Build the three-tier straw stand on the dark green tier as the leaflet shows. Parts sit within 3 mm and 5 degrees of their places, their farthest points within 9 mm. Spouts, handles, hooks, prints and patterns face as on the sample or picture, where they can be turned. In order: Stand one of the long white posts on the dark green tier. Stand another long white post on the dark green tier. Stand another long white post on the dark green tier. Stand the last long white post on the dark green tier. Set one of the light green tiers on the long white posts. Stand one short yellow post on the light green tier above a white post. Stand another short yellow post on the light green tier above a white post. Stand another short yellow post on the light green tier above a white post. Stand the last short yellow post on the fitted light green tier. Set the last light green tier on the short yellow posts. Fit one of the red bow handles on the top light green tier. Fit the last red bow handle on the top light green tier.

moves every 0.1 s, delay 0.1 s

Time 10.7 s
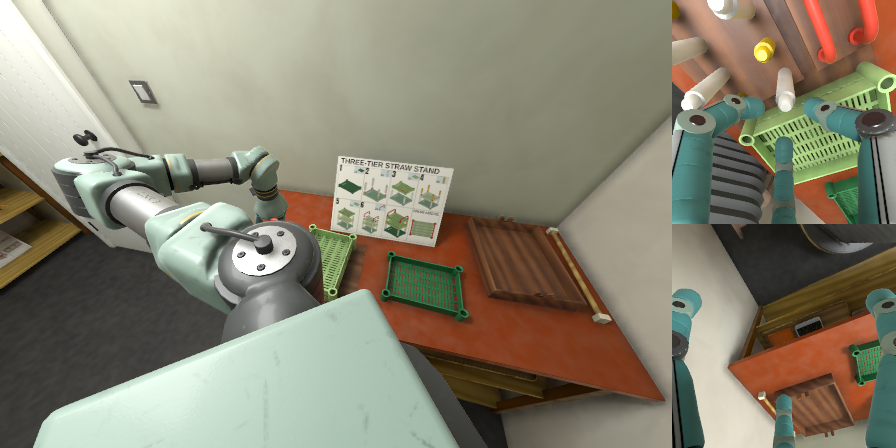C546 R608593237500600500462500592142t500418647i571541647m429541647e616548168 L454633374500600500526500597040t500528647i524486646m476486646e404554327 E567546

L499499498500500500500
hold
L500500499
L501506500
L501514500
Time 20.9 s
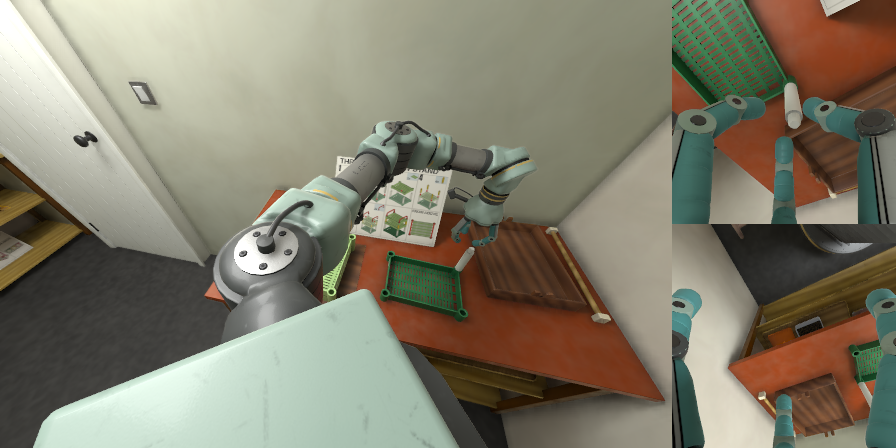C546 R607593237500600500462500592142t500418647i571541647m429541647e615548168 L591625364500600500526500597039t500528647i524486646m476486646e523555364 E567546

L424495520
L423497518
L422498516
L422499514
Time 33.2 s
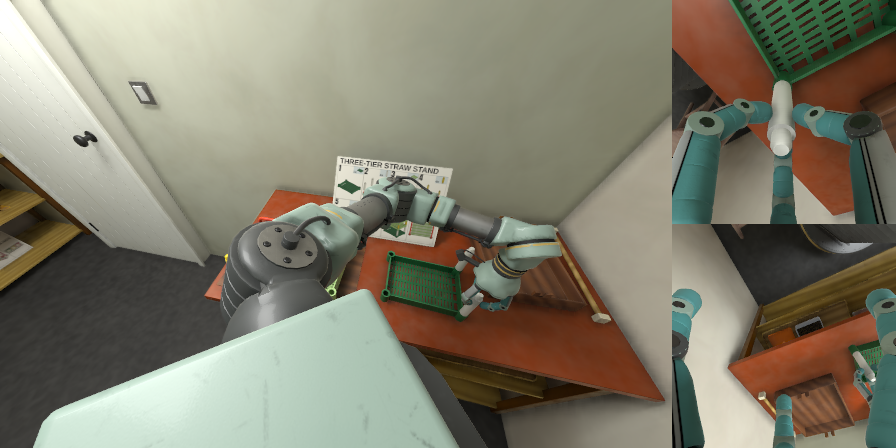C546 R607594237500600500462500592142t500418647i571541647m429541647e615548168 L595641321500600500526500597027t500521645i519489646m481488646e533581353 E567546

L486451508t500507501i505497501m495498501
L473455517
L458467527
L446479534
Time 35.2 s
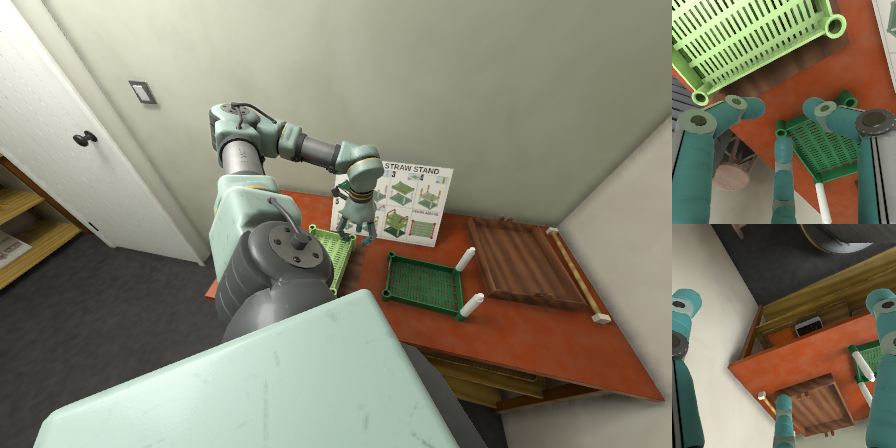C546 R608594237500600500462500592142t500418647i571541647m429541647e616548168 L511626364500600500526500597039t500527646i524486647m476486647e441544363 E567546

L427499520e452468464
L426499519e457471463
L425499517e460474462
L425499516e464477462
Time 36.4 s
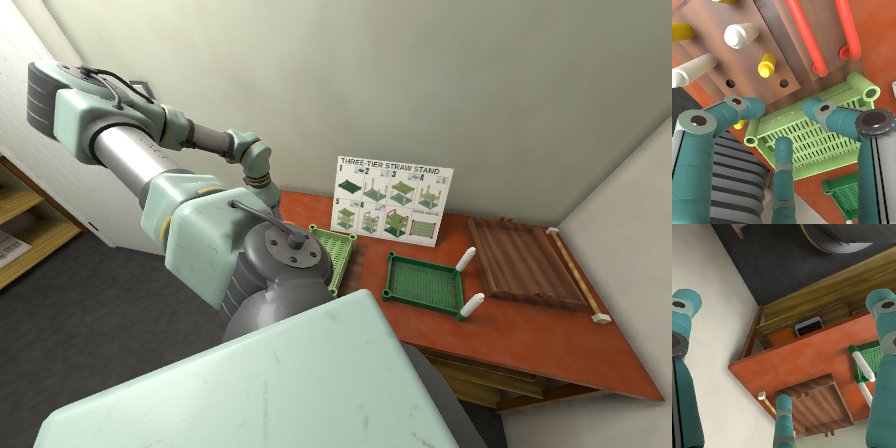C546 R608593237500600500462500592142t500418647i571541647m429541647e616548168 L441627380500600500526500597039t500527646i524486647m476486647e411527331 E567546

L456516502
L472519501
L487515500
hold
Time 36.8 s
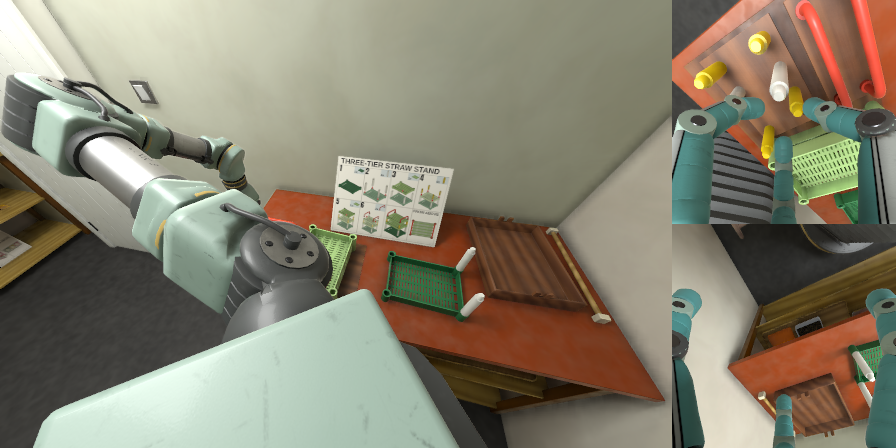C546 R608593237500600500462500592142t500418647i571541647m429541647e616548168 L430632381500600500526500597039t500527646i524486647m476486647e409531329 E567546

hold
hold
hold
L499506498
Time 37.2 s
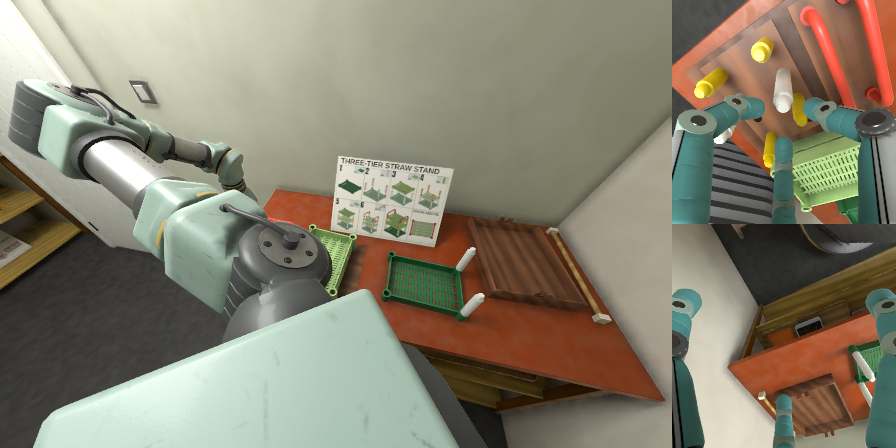C546 R608593237500600500462500592142t500418647i571541647m429541647e616548168 L430634381500600500526500597039t500527646i524486647m476486647e409531329 E567546

L499514498
L499525499
L500533499
L500534499e502524511
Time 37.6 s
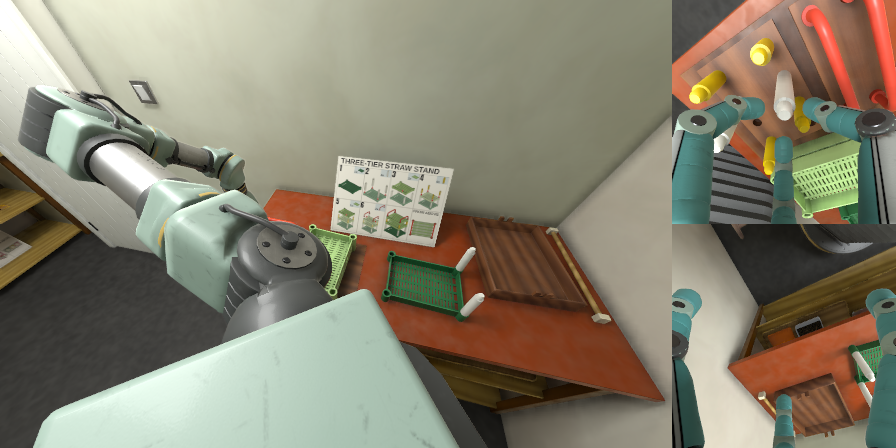C546 R608593237500600500462500592142t500418647i571541647m429541647e616548168 L430641381500600500526500597039t500527646i524486647m476486647e409535331 E567546

L499529499
L500519498
L499509498
hold
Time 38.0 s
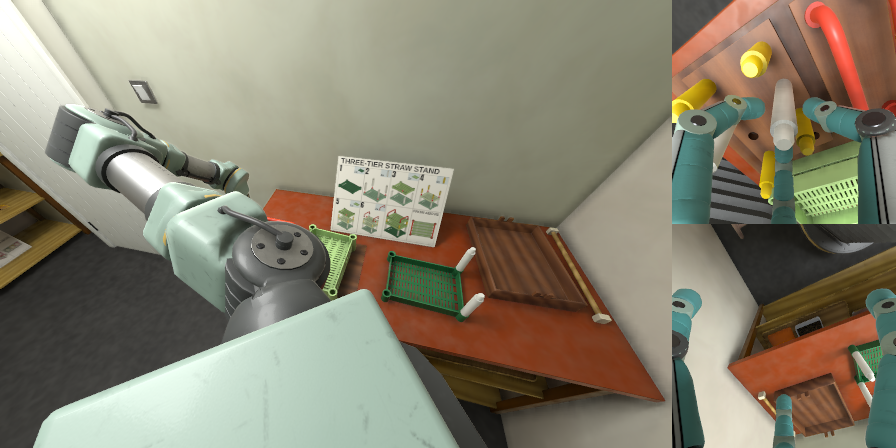C546 R608593237500600500462500592142t500418647i571541647m429541647e616548168 L430648380500600500526500597039t500527646i524486647m476486647e409540333 E567546

hold
hold
Lt500497500i497502500m503502500
Lt500489500i490506500m510506500
Lt500489500i490506500m510506500
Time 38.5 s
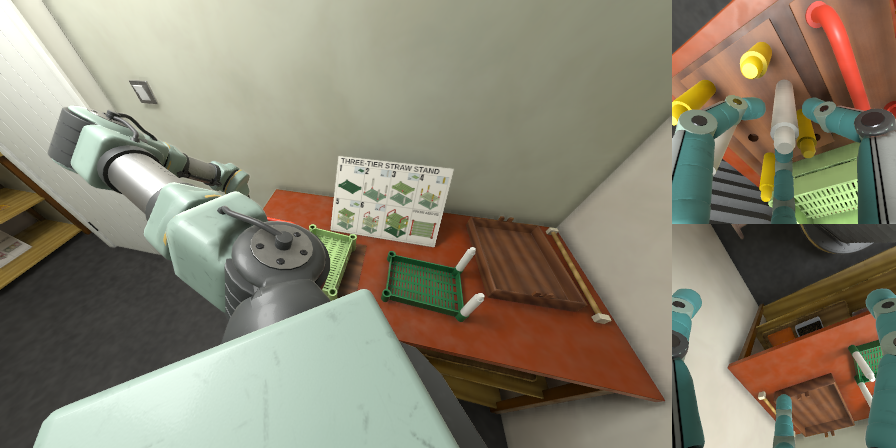C546 R608593237500600500462500592142t500418647i571541647m429541647e616548168 L429648380500600500526500597026t500521646i519489647m482489647e409540333 E567546

Lt500497499i496503498m504503498
Lt500488494i483510490m517510490
Lt500476486i471517478m529517478
L500497499t500469481i464520470m536520470
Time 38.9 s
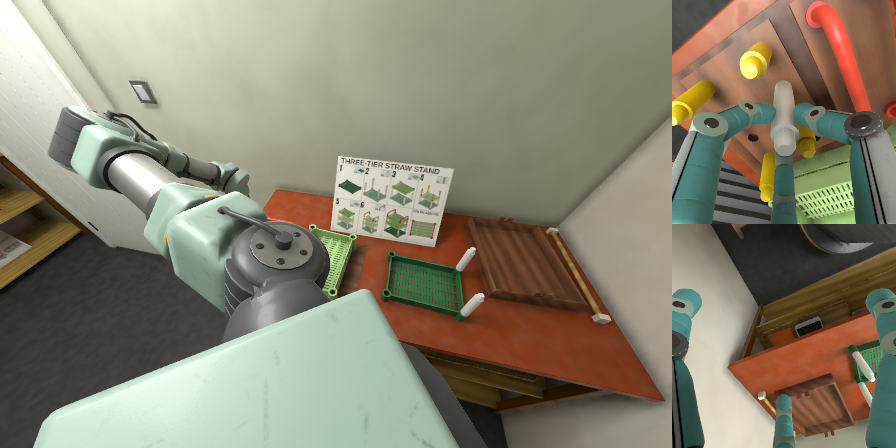C546 R608593237500600500462500592142t500418647i571541647m429541647e616548168 L430648380500600500526500597017t500517645i514492645m486492645e409540333 E567546

L500491499m535520470
L499481499
L499467499i466520471
L499454498
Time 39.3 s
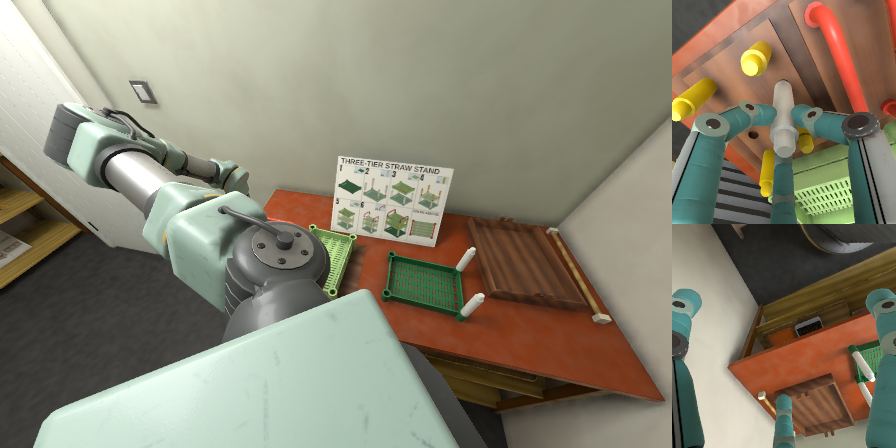C546 R608593237500600500462500592142t500418647i571541647m429541647e616548168 L429642381500600500526500597015t500516645i513492645m486491645e409537332 E567546

L502441498e498466483
L508434498e500462482
L522436498e505464489
L538444497e510467497
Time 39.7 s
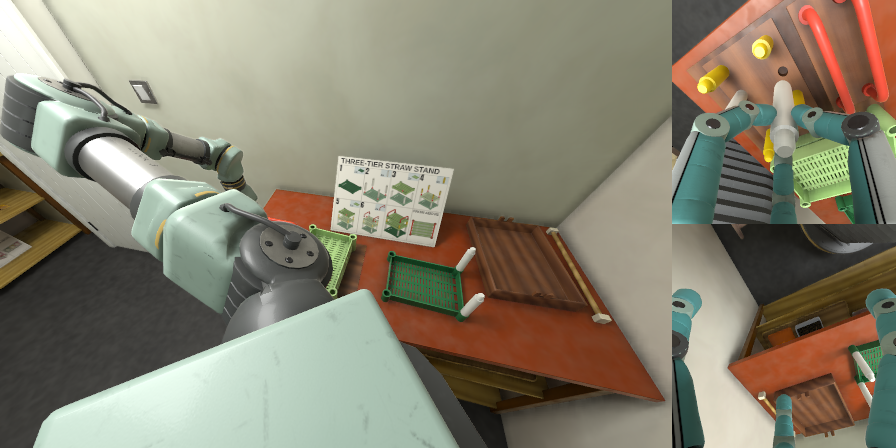C546 R608593237500600500462500592142t500418647i571541647m429541647e616548168 L432626381500600500526500597015t500516645i514492645m486491645e409526327 E567546

L555459496e515476509
L566474496e518486519
L572487495e521496528
L574496495e524504535
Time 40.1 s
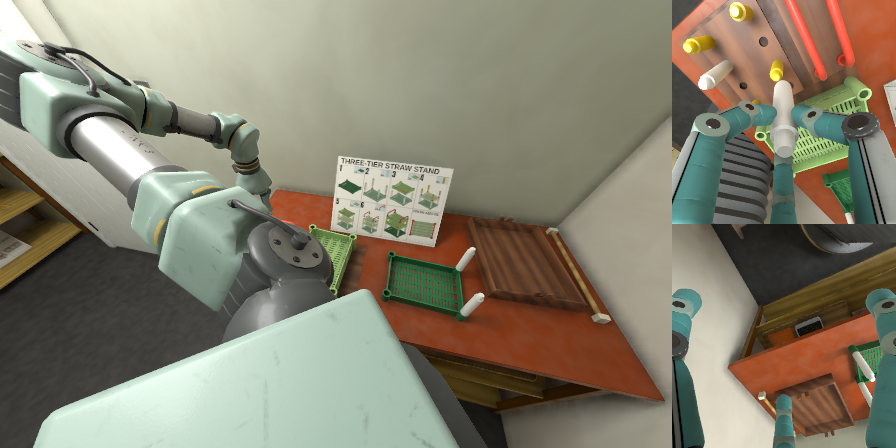C546 R608593237500600500462500592142t500418647i571541647m429541647e616548169 L452616380500600500526500597015t500516645i514492645m486491645e414520331 E567546

L574502494e526510539
L574505494t500471481m534522471e530515542
L575506494e533519544
L575506495e537523545
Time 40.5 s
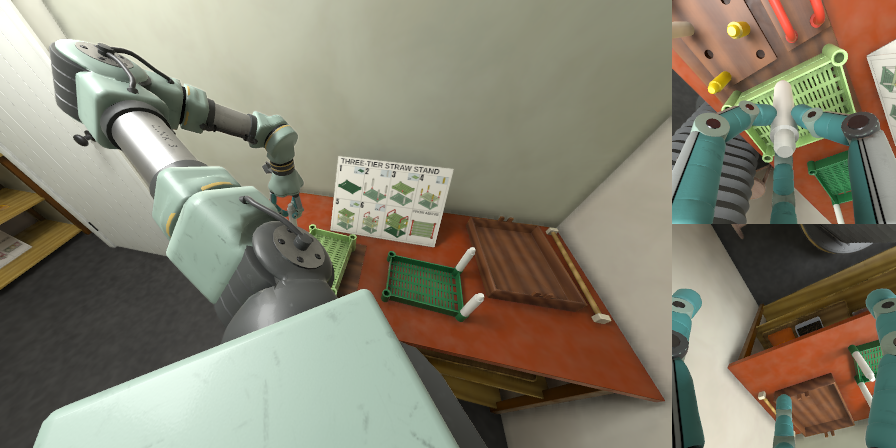C546 R608593237500600500462500592142t500418647i571541647m429541647e616548168 L472617379499600500526500597015t500516645i513492645m486492645e422524343 E567546

L575506495e539529545
L575507495
L575507494
L575507494
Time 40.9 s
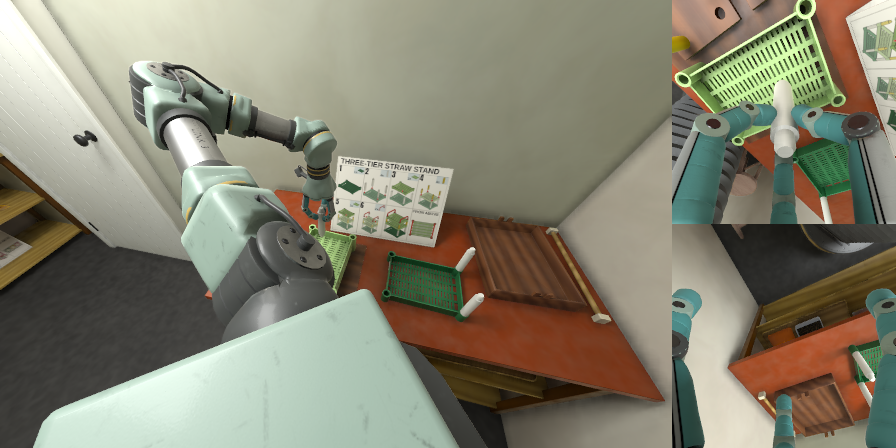C546 R608594237500600500462500592142t500418647i571541647m429541647e616548168 L495620377499600500526500597015t500516645i513492645m486492645e434533356 E567546

L575506494
L575506494
L575507495500500499500
L575507495
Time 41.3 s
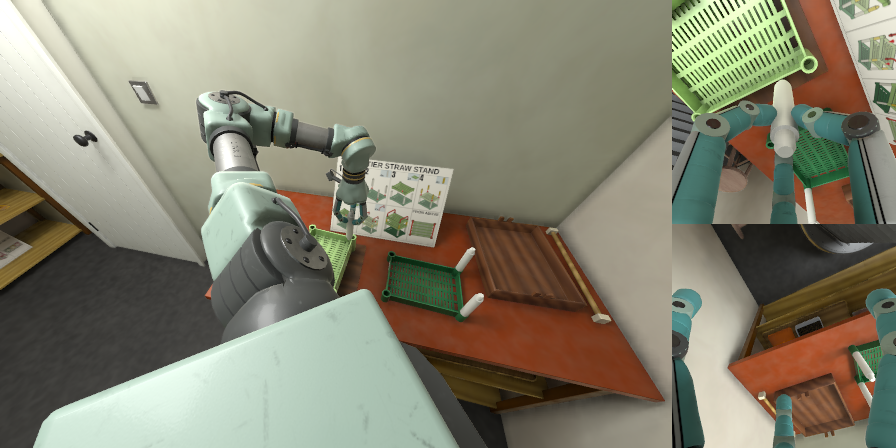C546 R608594237500600500462500592142t500418647i571541647m429541647e616548168 L521623376500600500526500597015t500516645i513492645m486492645e450548367 E567546

L575509495
L574510494t500471480i467520472m534522470
L568514494
L559517494
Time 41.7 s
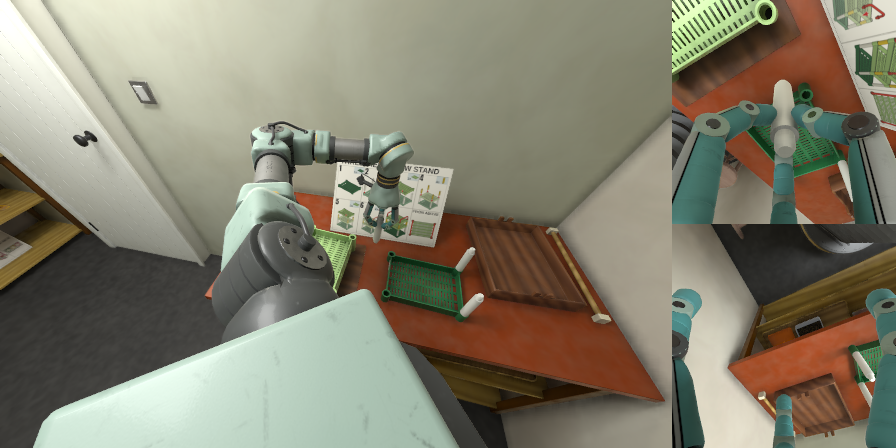C546 R608594237500600500462500592142t500418647i571541647m429541647e615548168 L543626375500600500526500597015t500516645i513492645m486492645e470565372 E567546

L542520496
L525520497
L511515498
hold
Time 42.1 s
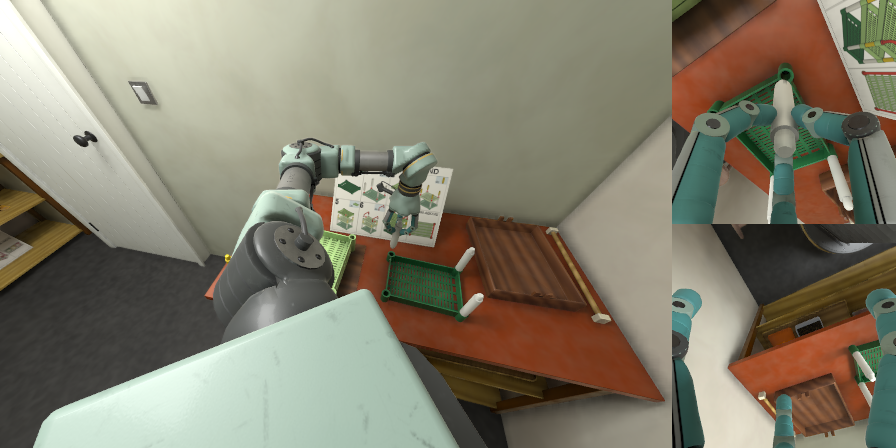C546 R608594237500600500462500592142t500418647i571541647m429541647e615548168 L551632374500600500526500597015t500516645i513492645m486492645e480572371 E567546

hold
hold
hold
hold
L500507498
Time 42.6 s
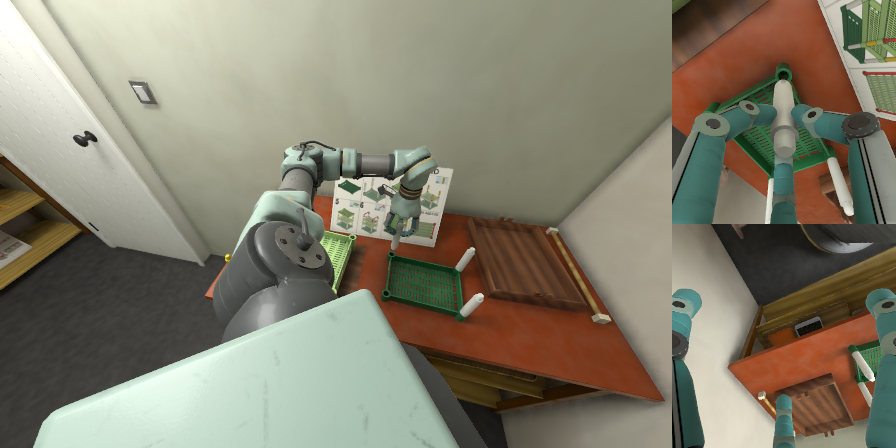C546 R608594237500600500462500592142t500418647i571541647m429541647e615548168 L552633374500600500526500597015t500516645i513492645m486492645e481572371 E567546

L500515498
L500520499
L500518499
L500515499
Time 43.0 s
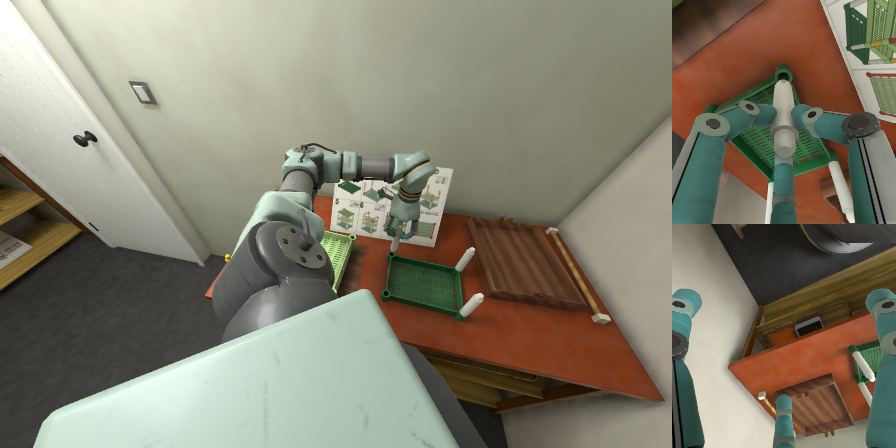C546 R608594237500600500462500592142t500418647i571541647m429541647e615548168 L552638374500600500526500597015t500516645i513492645m486492645e481575371 E567546

L500512499
L499511499
L498511499
L497512499
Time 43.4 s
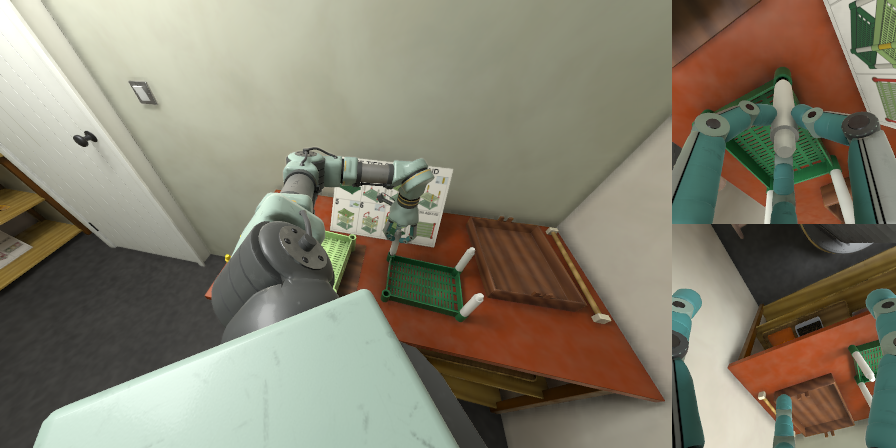C546 R608594237500600500462500592142t500418647i571541647m429541647e615548168 L552642375500600500526500597015t500516645i513492645m486492645e481576370 E567546

L496514499
L496518499500500501500
L496520499
L497519500
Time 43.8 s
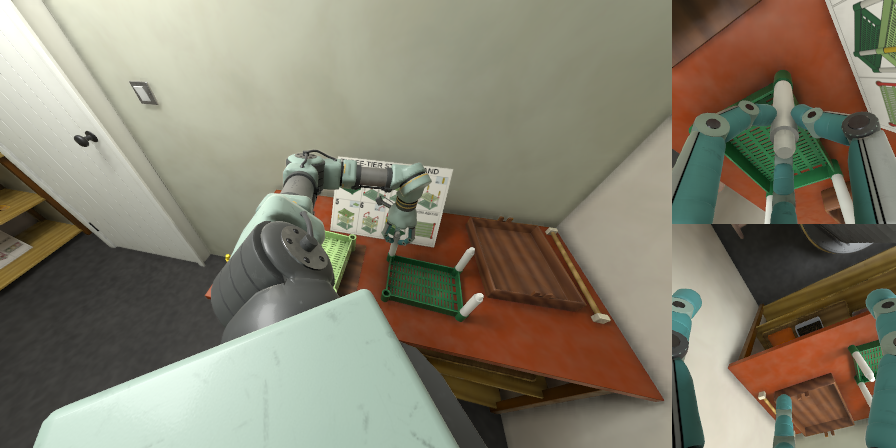C546 R608594237500600500462500592142t500418647i571541647m429541647e616548169 L552645375501600500526500597015t500515644i513492644m486491645e481578371 E567546

L497518500t500472482i466520471m535521470
hold
hold
hold
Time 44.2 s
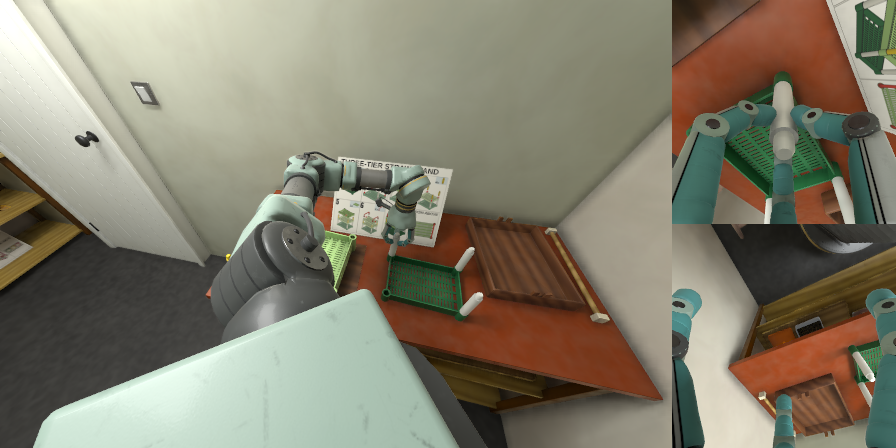C545 R608594237500600500462500592142t500418647i571541647m429541647e616548170 L552646376501600501526499597015t500515644i513492644m486491644e482578372 E567546

L498511499t500479488i473516480m528517480
L498505499t500492497i489506495m511507495
L499501499t500501500i500500501m500500501
L499498499t500502500i501499500m499499500
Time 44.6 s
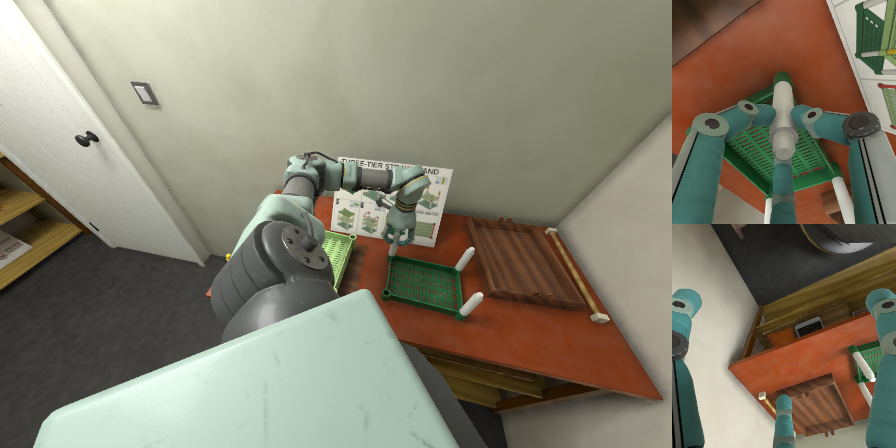C545 R608594237500600500462500592142t500418647i571541647m429541647e616548170 L552645376500600500526499597017t500516645i514491644m486491645e482578371 E567546

L499490498t500503500i502499500m498499500
L499480498t500504500i502499500m497499500
L499463498t500509501i507496501m492497501
L496450498i507496501m493497501
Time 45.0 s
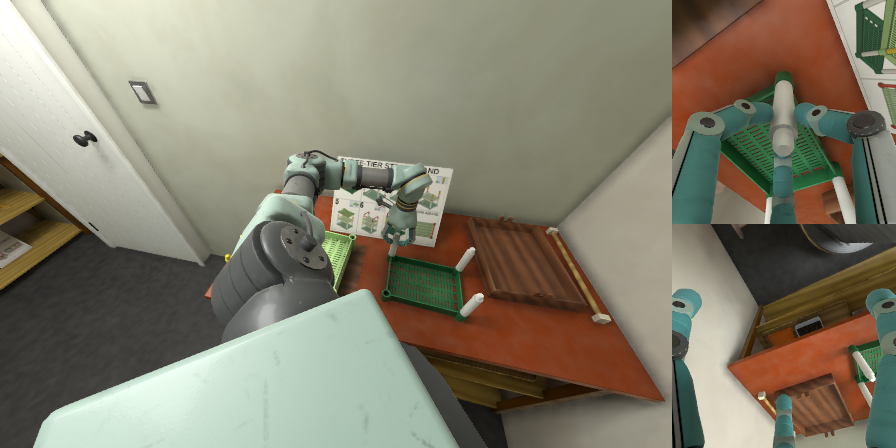C546 R608594237500600500462500592142t500418647i571541647m429541647e615548168 L551641375500600500526500597027t500522645i518489645m482489645e481576370 E567546

L481448498t500505501i506497501
L462455499t500502501
L443468499
L429481499m499500501
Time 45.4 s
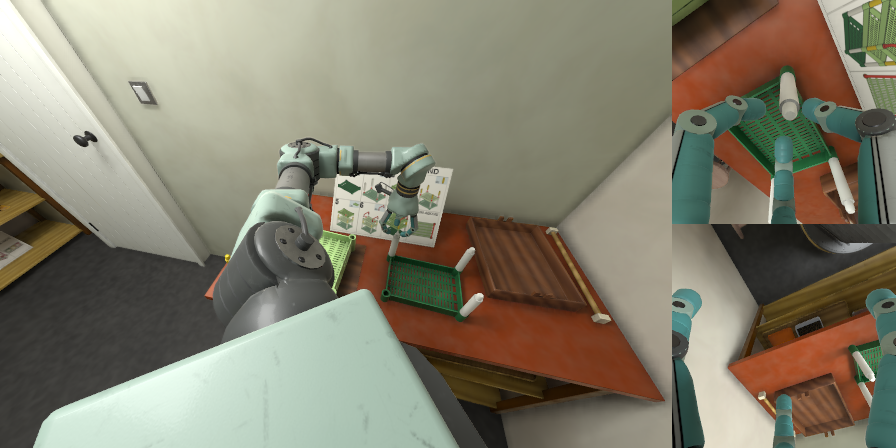C546 R608594237500600500462500592142t500418647i571541647m429541647e615548168 L546628375500600500526500597038t500527646i523486646m477486646e472567372 E567546

L423490498
L420495496m499500500
L420497494e438439478
L420497493
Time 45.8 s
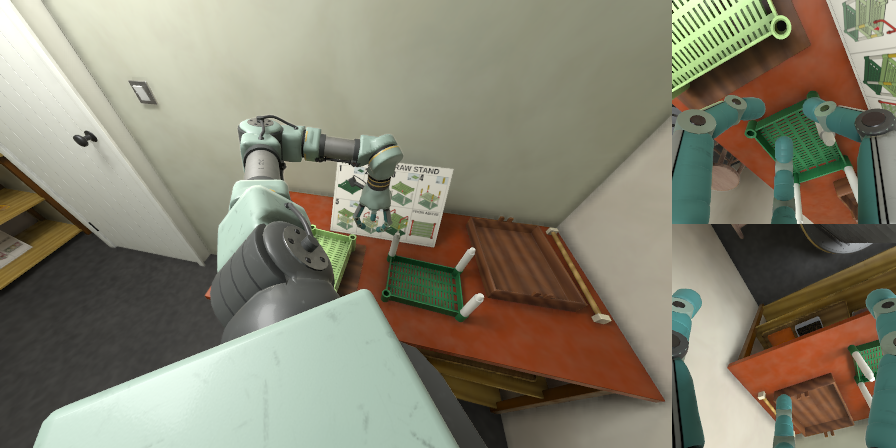C546 R608594237500600500462500592142t500418647i571541647m429541647e616548168 L523625375500600500526500596039t500527646i524486646m476486647e452549367 E567546

L420498492t500501500
L419499491
L419499490
L419499489
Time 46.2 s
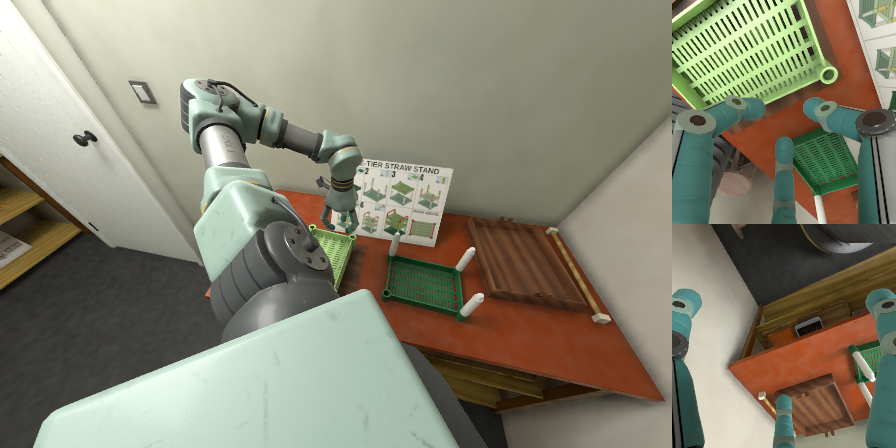C546 R608593237500600500462500592142t500418647i571541647m429541647e616548168 L496625373500600500526500596039t500528646i524486646m476486646e436532357 E567546

L420499488e460464457
L420499487
L421499486
L420499485
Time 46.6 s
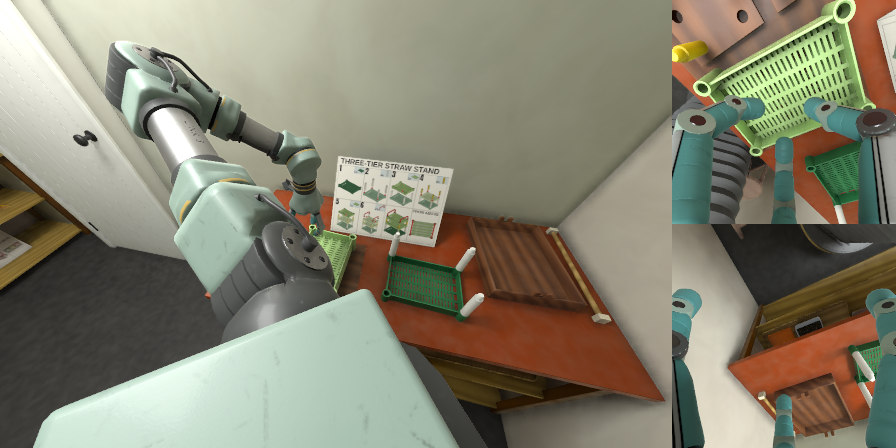C546 R608593237500600500462500592142t500418647i571541647m429541647e616548168 L475625370500600500526500596040t500528646i524486646m476486646e424521344 E567546

L421500484
L421500482e471485453
L421501481e472490454
L422503480e473496455
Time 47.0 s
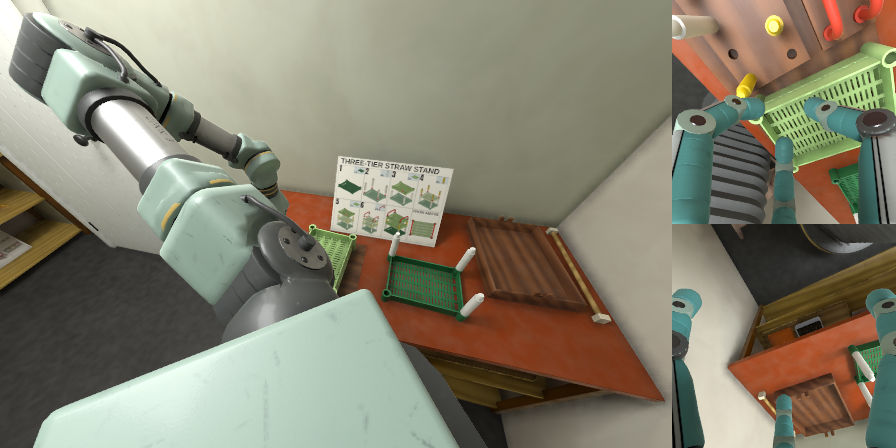C546 R608593237500600500462500592142t500418647i571541647m429541647e616548168 L448626365500600500526500597040t500528646i524486646m476486646e415515329 E567546

L427507481
L435512482
L453517486
L470520491
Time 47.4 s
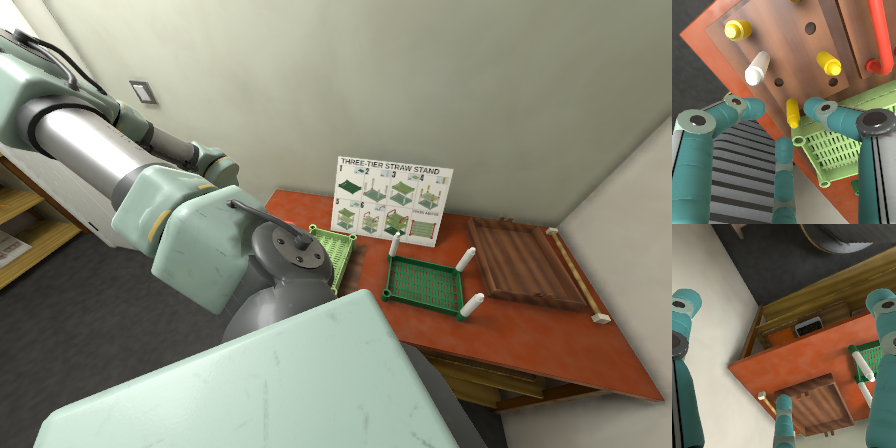C546 R608594237500600500462500592142t500418647i571541647m429541647e616548169 L428629360500600500526500597040t500528646i524486646m476486646e408516319 E567546

L485516494
hold
hold
hold
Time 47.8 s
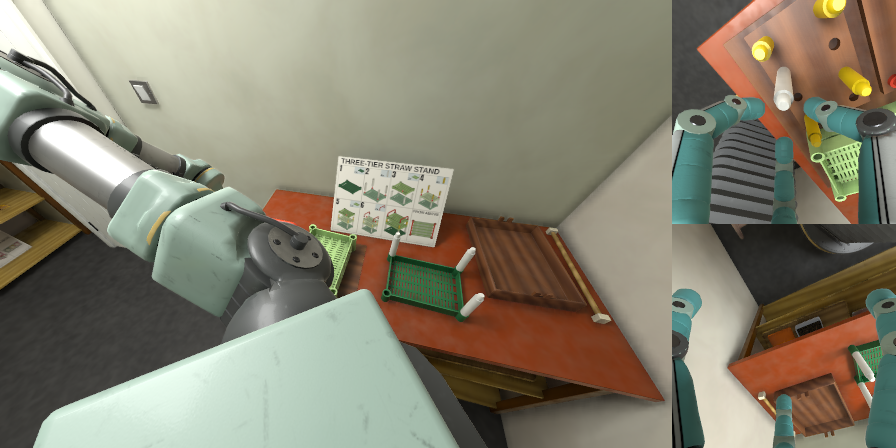C546 R608594237500600500462500592142t500418647i571541647m429541647e616548169 L424633359500600500526500597040t500528646i524486646m476486646e407519318 E567546

hold
L500506499
L500514499
L500526500
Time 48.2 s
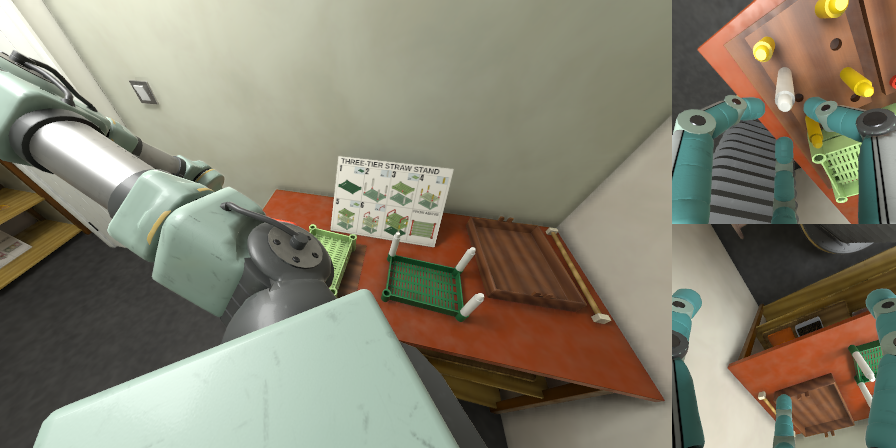C546 R608594237500600500462500592142t500418647i571541647m429541647e616548169 L424635359500600500526500597040t500528646i524486646m476486646e407520320 E567546

L500534500
L499534499e497528513
L499530499e497525510
L500519499e498517506
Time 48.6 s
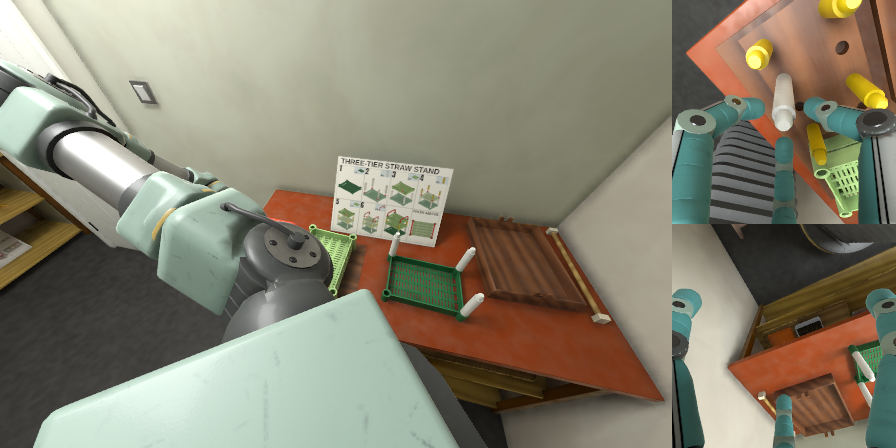C546 R608593237500600500462500592142t500418647i571541647m429541647e616548168 L424645359500600500526500597040t500528646i524486646m476486646e406528323 E567546

Le500509505
L500503499
hold
hold
